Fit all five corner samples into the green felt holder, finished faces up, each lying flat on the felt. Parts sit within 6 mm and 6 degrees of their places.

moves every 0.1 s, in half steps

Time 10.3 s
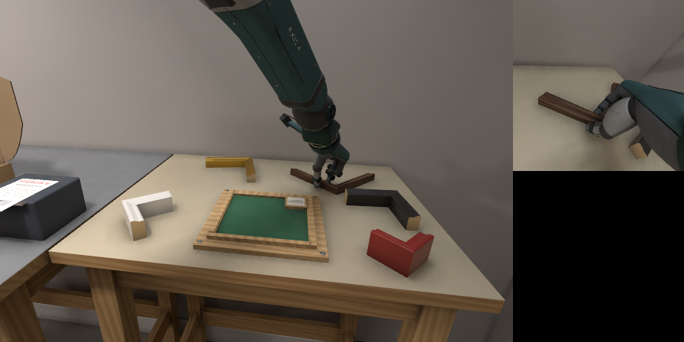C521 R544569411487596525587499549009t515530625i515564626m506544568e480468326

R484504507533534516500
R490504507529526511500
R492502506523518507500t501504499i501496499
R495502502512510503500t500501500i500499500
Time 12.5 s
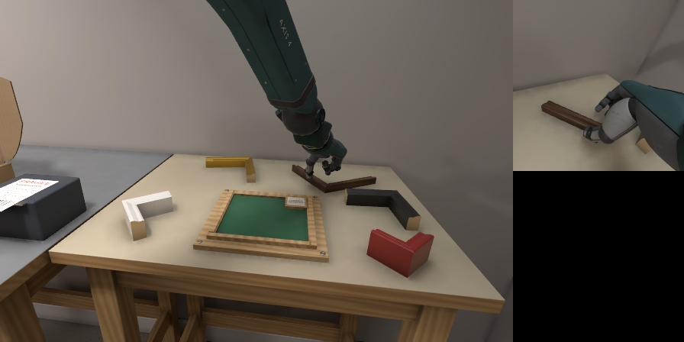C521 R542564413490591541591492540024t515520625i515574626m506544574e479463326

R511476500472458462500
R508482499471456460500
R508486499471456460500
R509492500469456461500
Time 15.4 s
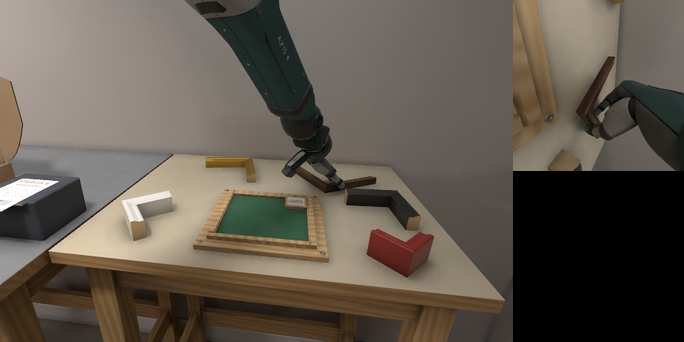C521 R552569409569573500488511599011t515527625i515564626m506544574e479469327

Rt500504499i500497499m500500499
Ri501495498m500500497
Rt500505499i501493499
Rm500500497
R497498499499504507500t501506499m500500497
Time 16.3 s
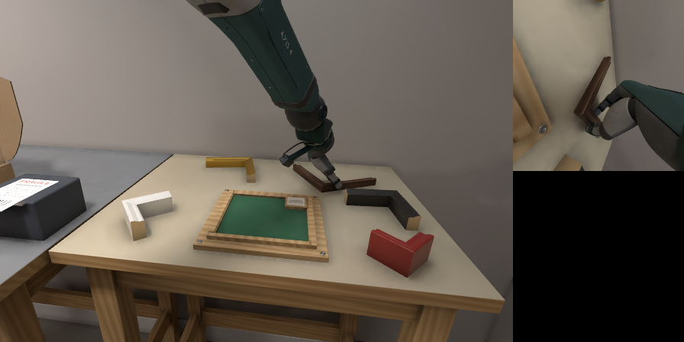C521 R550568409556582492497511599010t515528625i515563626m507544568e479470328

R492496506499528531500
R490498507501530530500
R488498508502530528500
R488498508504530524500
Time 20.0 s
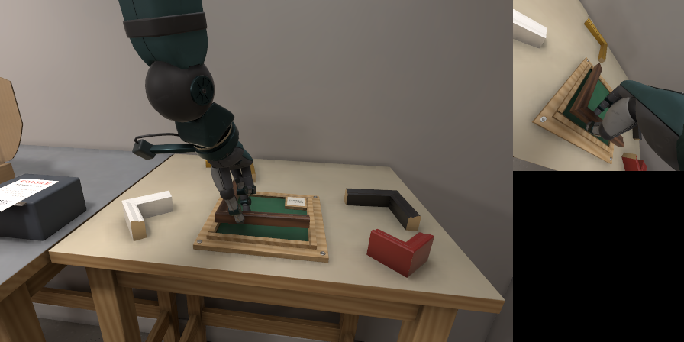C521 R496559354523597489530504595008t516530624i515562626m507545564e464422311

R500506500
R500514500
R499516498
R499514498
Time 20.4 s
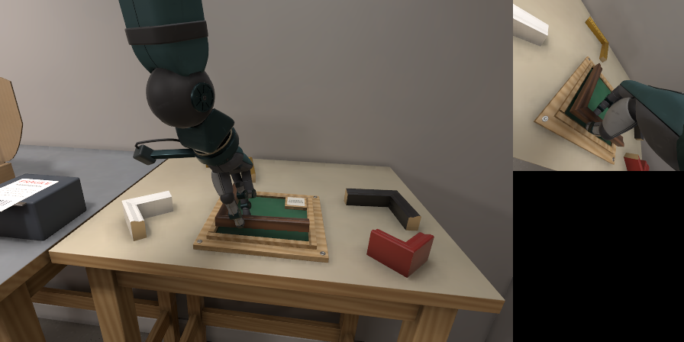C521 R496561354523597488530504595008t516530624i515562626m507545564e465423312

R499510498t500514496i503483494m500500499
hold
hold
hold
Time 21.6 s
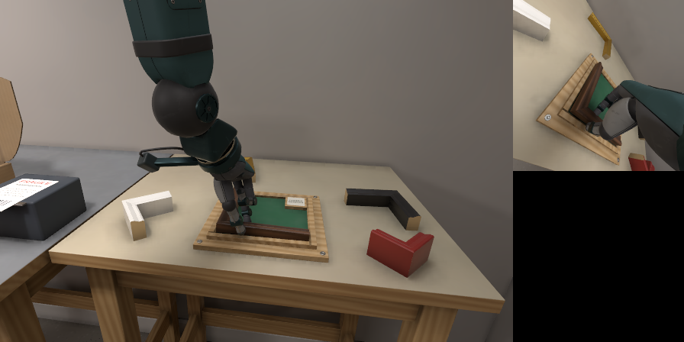C521 R497564354522597487530506595008t516530624i516562626m507545563e466426314

R500500500
hold
hold
R499496498504502498500
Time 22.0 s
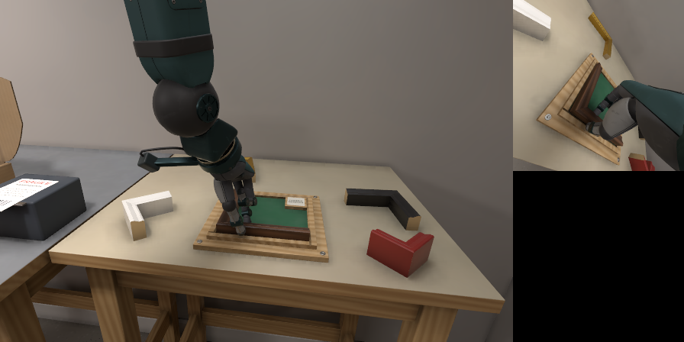C521 R497565354522597487530506595008t516530624i516562626m507545563e466426314

R498494496505502498500
R499498498502500499500
R500504500498500501500
hold
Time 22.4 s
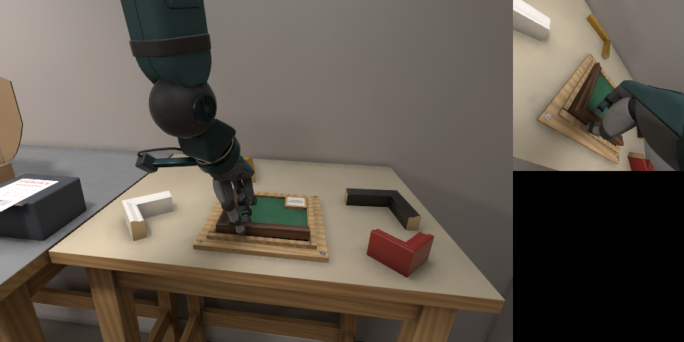C521 R497564354522597488531505595008t515530624i516562626m507545563e466426314

hold
hold
R498496501501502502500
R498496501503502501500
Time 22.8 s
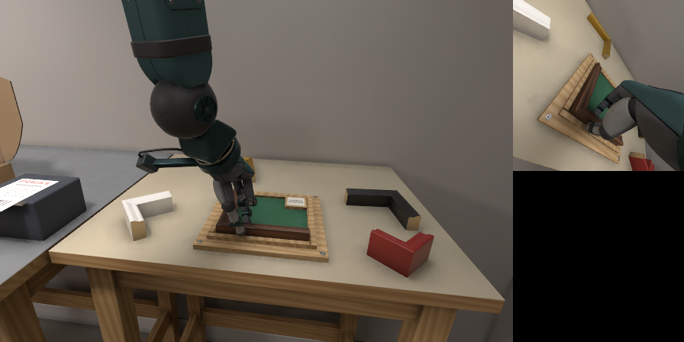C521 R497564354521597488531505595008t515530624i516562626m507545563e466426314

R498500501501502502500
R501504502497500503500
hold
hold
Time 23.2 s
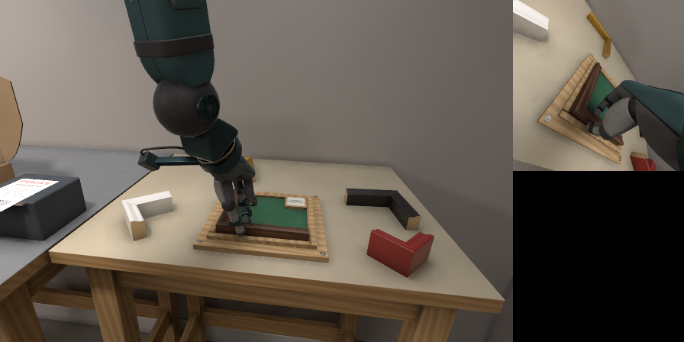C521 R496565354520597487532506595008t515530624i516562626m507545563e466426314

hold
Rt501511497i502487495
R500500500t500504499i500495499
Rt500499500i500501500
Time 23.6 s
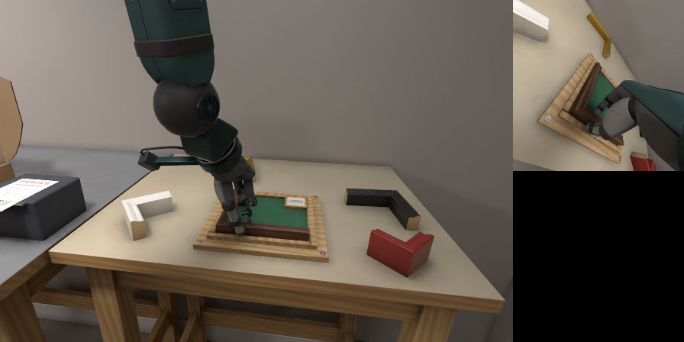C521 R496565354520597487532507595010t515530624i515563626m507545563e466426314

Rt500497500i500503500
Rt500495500i500505500
Rt500492500i500508500m500499505
Rt500496500i500505500m500499506
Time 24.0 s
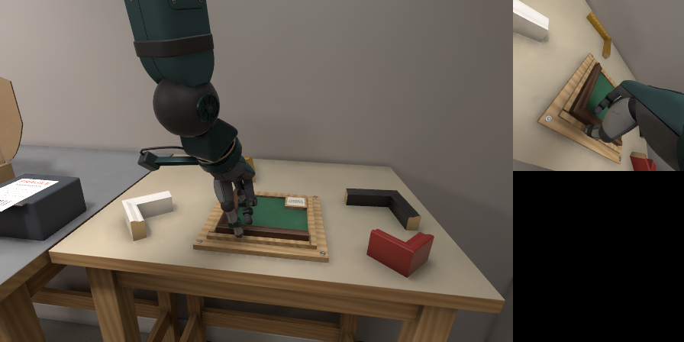C521 R496565354520597487532506595019t515523624i516570626m507544565e466426314

Rm500500506
Rm499500506
Rm499500505
Rm500499503
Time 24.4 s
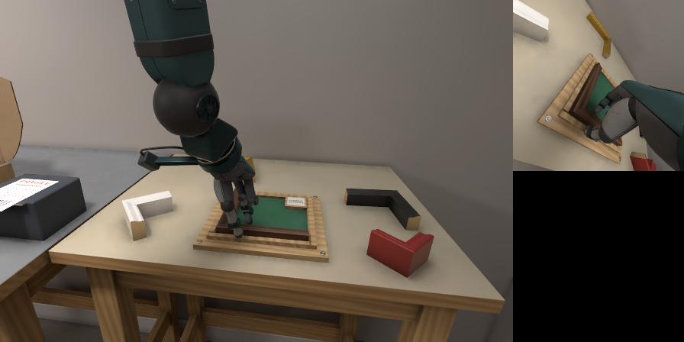C521 R496565354520597487532506595020t515523624i516571626m506544572e466426314

Rm500500502
hold
R500498500t500497500i500503499
R501486506501504502500
R504472518504508505500
R511468543509518511500i499501500
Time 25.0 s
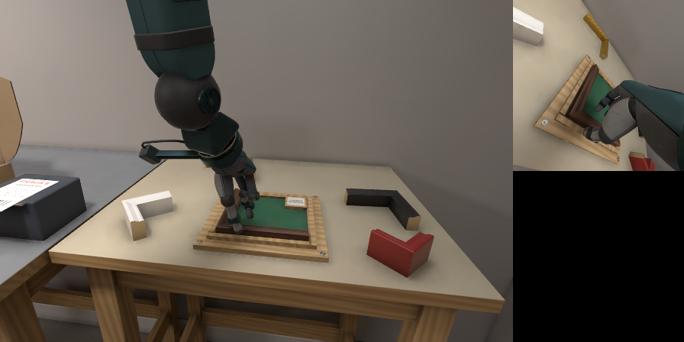C521 R497562356518598487534506594024t515520624i516574625m506544574e465424313

R518470569514526518500
R519480592519536522500
R520486607523540527500
R516492613526542528500
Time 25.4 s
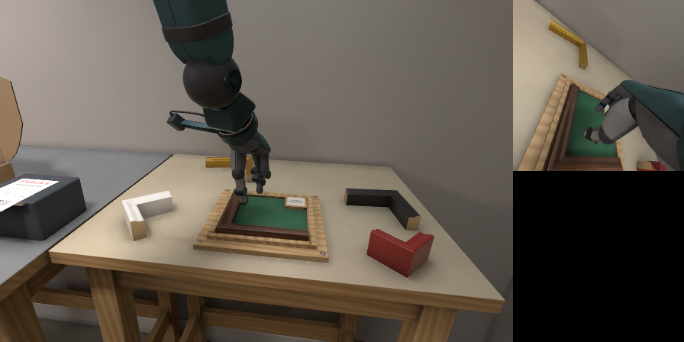C521 R500557374501600498555501584024t515520624i515574625m506544574e464426316

R512494615526542528500
R508498615524540529500
R503500615524540529500
R497502615524538529500
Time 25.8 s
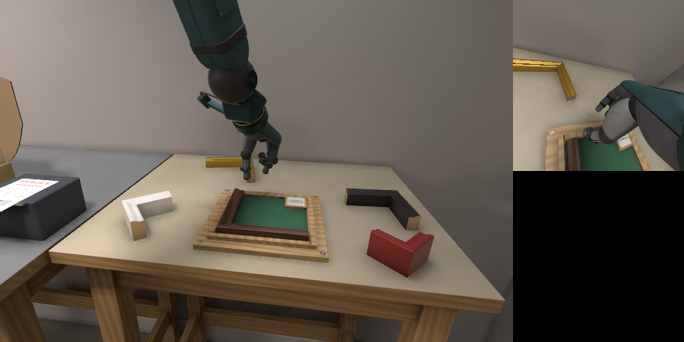C521 R502557395485598515574502567024t515520624i515574625m506544574e464435323

R494502614525538531500
R490504614523538531500
R488506611522536530500
R484508597520530526500
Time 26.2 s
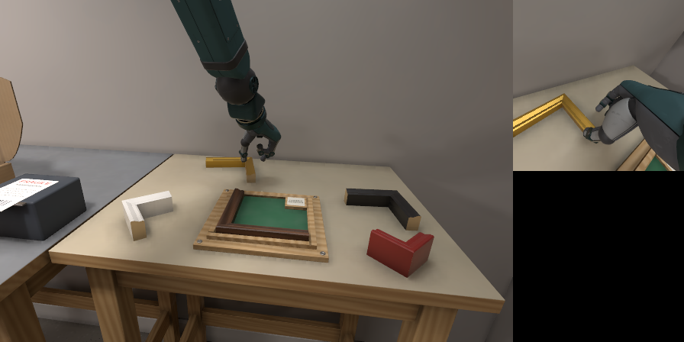C521 R500557423469587538590513543024t515520624i515574625m506544574e462447331

R487508578516524521500
R489508558512518517500
R493506538509512511500
R496504520
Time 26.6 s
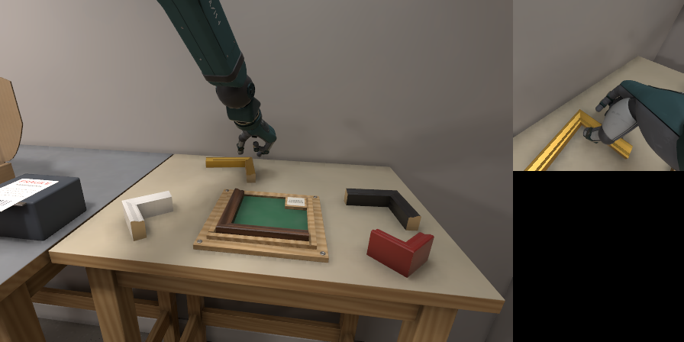C521 R498558436465579550593521532024t515520624i515574625m506544574e461457336

hold
R500500500500500500500
hold
hold
R500508500
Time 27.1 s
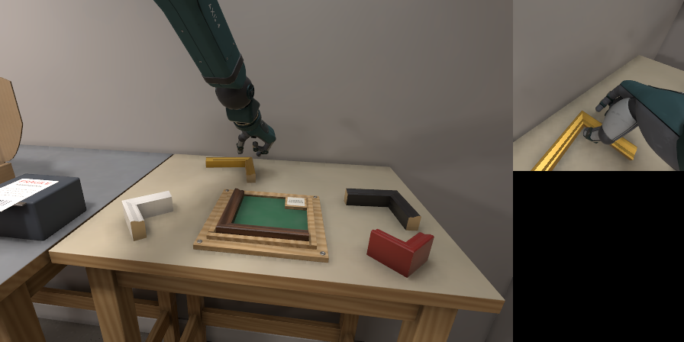C521 R498559437465578551593521531024t515520624i515574625m506544574e461458336

R500518500
R500526500
R500530500
R500528500
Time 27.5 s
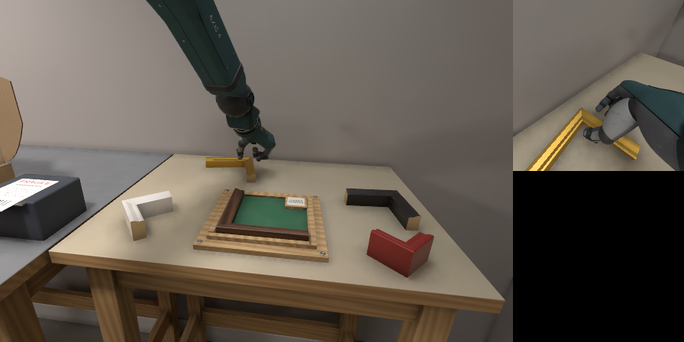C521 R498562437465578551593521531024t515520624i515574625m506544574e461461337

R500526500t500505500i500496500
R502518499
R502514499t500505500i500496500
R500508500t500504500i500496500
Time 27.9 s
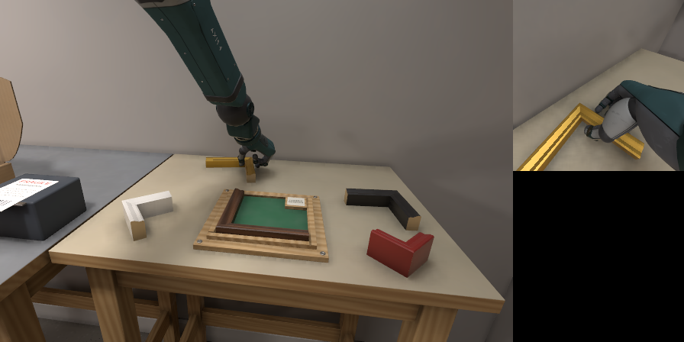C521 R498568437465578551593521531018t515525624i515571625m506544574e461465338

R500504500t500504500i500496500
Rt500504500i500496500
Rt500504500i500496500
Rt500504500i500496500
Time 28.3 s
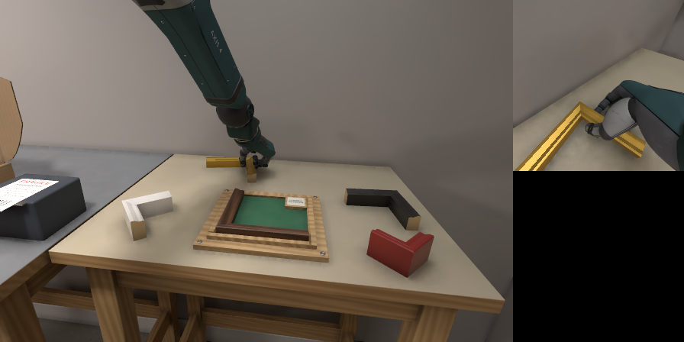C521 R498568437465578551593521531011t516529624i515566625m506544574e461465338

Rt500499500i500496500
Rt500502499i500498499
R493498503492492497500t500504499i501497499m500500497
R485496507481480493500t500506499i500497499
R478496510475468487500m500500497
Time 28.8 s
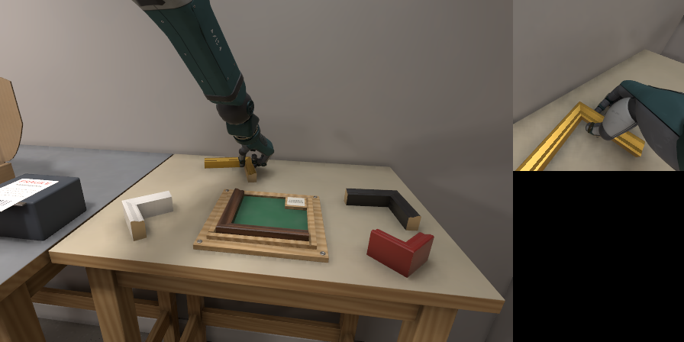C521 R497568437464581547592521534010t515529624i516565625m506544572e461466338

R473496512471460484500i500496499m500500497
R466498513470454483500m500500497
R460498514472450482500m500500497
R455498512477448482500
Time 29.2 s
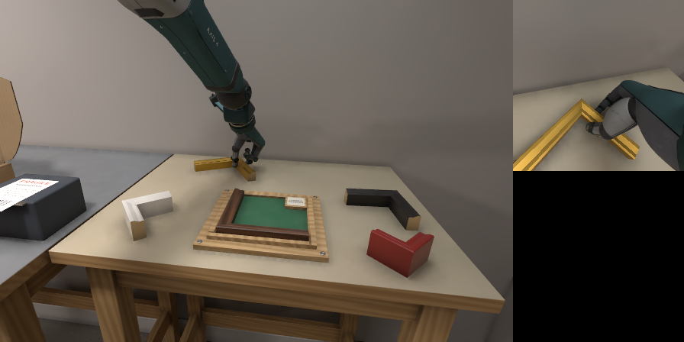C521 R490568439465593514578521559009t515530624i515565625m506544568e458472340

R452498511480446480500
R449498510483446481500
R450500507485446481500
R450498505488444479500
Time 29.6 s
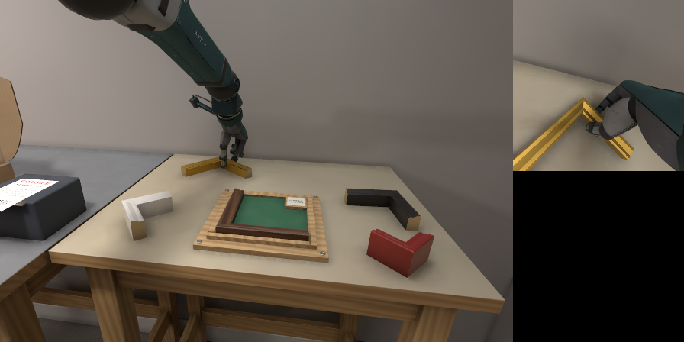C521 R482568440475597493557521579009t515530624i515565625m506544567e454477342

R449500503491444480500
R447500500491444480500
R448500497493444479500
R449500494496444477500
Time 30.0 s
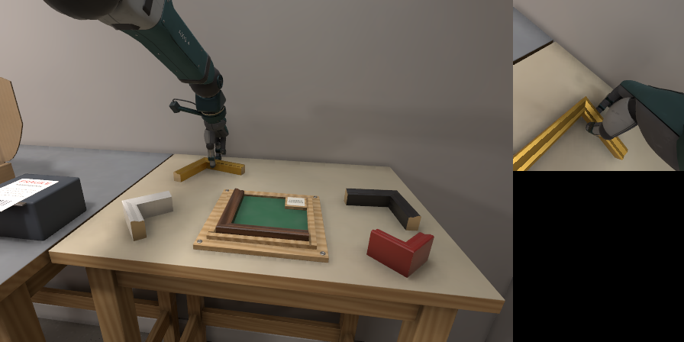C521 R472568440496598480524521595009t515530624i515565625m506544567e448476344

R452500491499446478500
R453500488501446478500
R456500485502446475500
R460500483504446474500
